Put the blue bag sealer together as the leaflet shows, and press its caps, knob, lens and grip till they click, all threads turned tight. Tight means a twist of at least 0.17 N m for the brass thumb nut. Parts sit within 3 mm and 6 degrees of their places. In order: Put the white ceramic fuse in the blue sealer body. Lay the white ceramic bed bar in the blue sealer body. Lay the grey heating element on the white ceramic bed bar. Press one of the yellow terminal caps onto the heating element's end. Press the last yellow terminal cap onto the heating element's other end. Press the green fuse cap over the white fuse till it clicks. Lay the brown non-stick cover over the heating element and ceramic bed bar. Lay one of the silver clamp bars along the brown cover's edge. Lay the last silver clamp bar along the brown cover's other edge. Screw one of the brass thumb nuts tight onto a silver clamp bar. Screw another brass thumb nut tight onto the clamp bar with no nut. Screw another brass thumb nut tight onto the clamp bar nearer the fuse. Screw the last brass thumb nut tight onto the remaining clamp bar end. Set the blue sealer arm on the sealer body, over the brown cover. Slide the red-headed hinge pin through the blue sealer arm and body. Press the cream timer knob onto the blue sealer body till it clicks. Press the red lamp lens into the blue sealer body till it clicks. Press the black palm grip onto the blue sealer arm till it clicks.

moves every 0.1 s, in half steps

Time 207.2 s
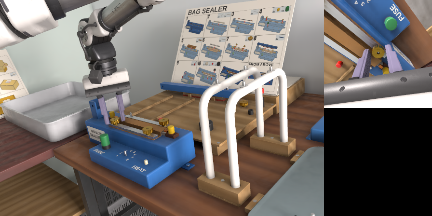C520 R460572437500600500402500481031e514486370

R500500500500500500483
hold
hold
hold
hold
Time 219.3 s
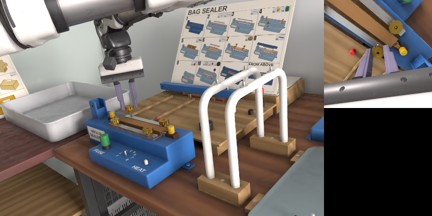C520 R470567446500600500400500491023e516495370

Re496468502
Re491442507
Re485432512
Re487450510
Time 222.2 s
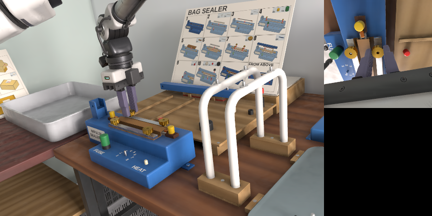C520 R470571446500600500567500574023e511477374

R500502502500610500500e506514497
R500502502500610500500
R500502502500610500500
R500502502500610500500
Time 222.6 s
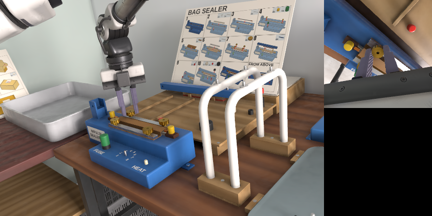C520 R469571446500600500600500504023e511478374

R500502502500610500500
R500502502500610500500e504512498
R500502502500610500500e508522495
R502500502500610500500
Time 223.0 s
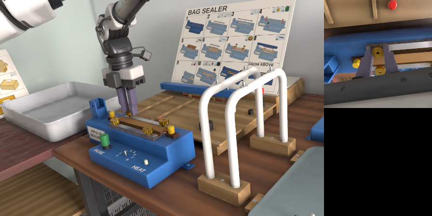C520 R469571446500600500579500439023e511478374

R502500502500608500500
R502500502500610498500
R502500502500610498500e502506502
R502500502500610500500e508520495
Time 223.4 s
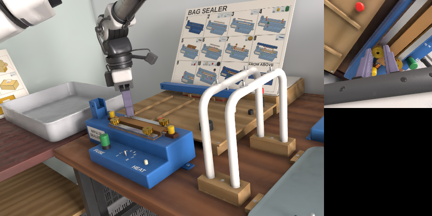C520 R469571446500600500502500400023e511477374

R502500502500610500500
R502500500500610500500
R502500500500602500510
R502500500500566500508
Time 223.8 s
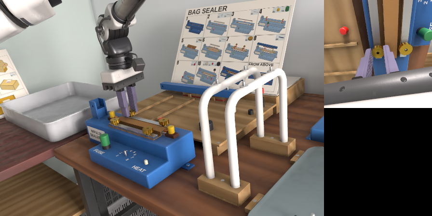C520 R469571446500600500434500425024e511477374

hold
R500500500498504500500
hold
R500500500500500500500
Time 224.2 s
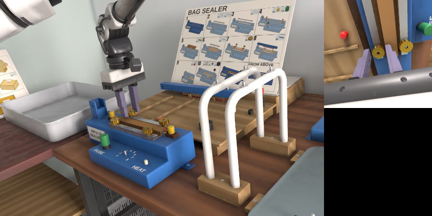C520 R470571446500600499430499429031e511476375

hold
R500500500
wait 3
R500500500500454500500
R500500500500406500500
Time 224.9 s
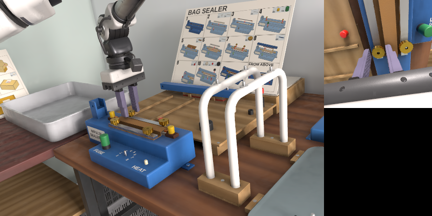C520 R470571446500600500432500427031e511476374

R500500500500386500500
R500500500500386500500e508522495
R500500500500386500500
R500500500500384500500
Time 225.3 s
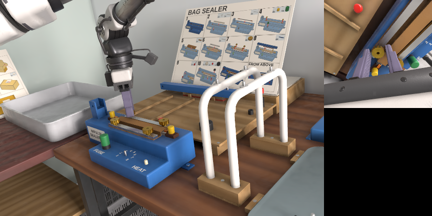C520 R470571446500600500517500401031e512481373

R500500500500384500500
R500502500500386500500
R500500502500386500500
R500500502500384500500
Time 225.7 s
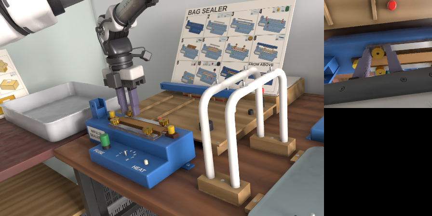C520 R470572446500600499584500446031e513483373

R500500500500384500500
R500500498500386502500
R498500500500386502500
R500500500500386500500
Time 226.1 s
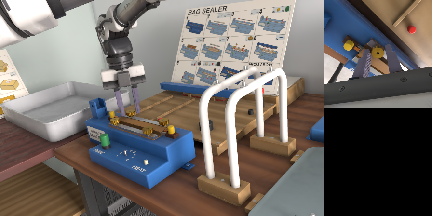C520 R470572446500600500596500527031e514485372

R500500500500384500500
R500500500500384500500
R500500500500386500500
R500500500500386500500
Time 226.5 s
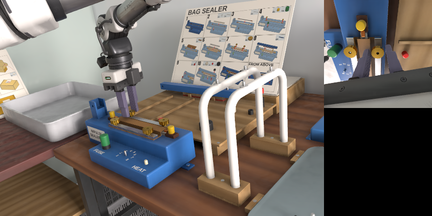C520 R470572446500600500554500584031e514487372

R500500500500384500500
R500500500500384500500
R500500500500386500500
R500500500500386500500
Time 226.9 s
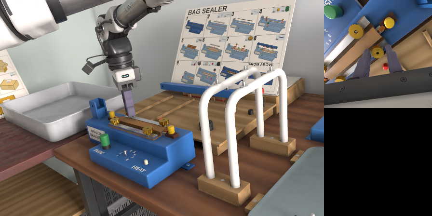C520 R470571446500600500464500593031e514488372

R500500500498384500500
R500500500498384500500
R500502500500386500500
R500500500500386500500
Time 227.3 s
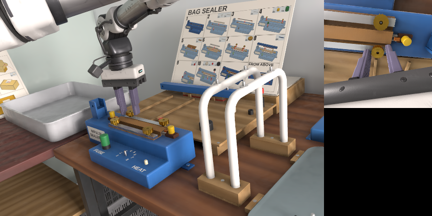C520 R470571446500600500411500545031e515490372

R500500500500386500500
R500500500500392500500e504512496
R500500500500430500500
hold
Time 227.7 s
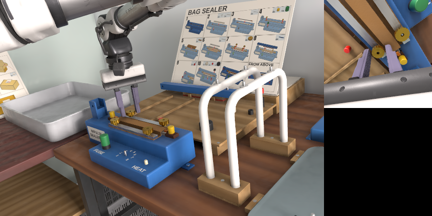C520 R470572446500600500406500466031e515491371

hold
R500500500500500500483
hold
hold
hold
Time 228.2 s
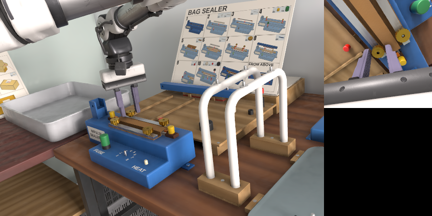C520 R470572446500600500407500464031e515491371

hold
hold
hold
hold
R500500500500546500500
